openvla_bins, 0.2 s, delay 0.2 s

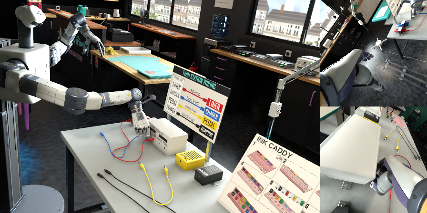R -73 158 1564, 9 87 48, 35 43 -83, 0, tips 13 36 106, 19 55 108, 7 45 63, -10 43 56, -22 41 51. L -423 -335 1906, -11 93 35, -99 -12 2, 96, tips 15 12 123, 21 -106 124, 4 -106 125, -13 -107 122, -28 -104 102. Base. Camera 726, 11 -93 -35

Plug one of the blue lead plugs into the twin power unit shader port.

118 130 121 128 125 127 0 128 128 128 128 128 128 128 128 128 128 128 128 128 128 128 128 128 128 128 128 128 255 128 128 128 128 128 128 128 128 128 128 128 128 128 128 128 128 128 128
